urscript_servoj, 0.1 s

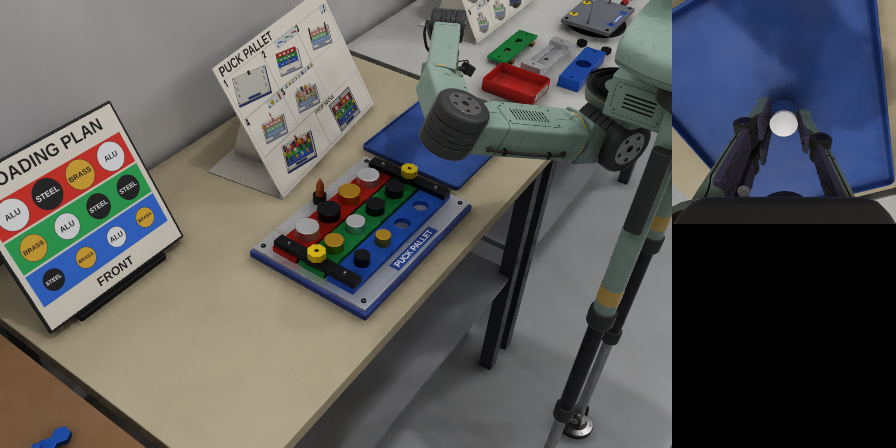R joints -64 105 80 126 72 89 50, 601 -11 44, 0 0 -100, 92 -39 0, 28. Torso joints 618. Base. Camera -58 1260 985, 45 -61 -66, -80 -60 1
servoj([-1.1182, 1.8388, 1.4014, 2.1990, 1.2525, 1.5467, 0.8728])
rq_move(196)
set_torso([0.618])
set_base([0.000, 0.000, 0.0000])

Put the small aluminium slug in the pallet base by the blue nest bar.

servoj([-1.1578, 1.8644, 1.3278, 2.1836, 1.1900, 1.5922, 0.9061])
rq_move(215)
set_base([0.000, 0.000, 0.0003])
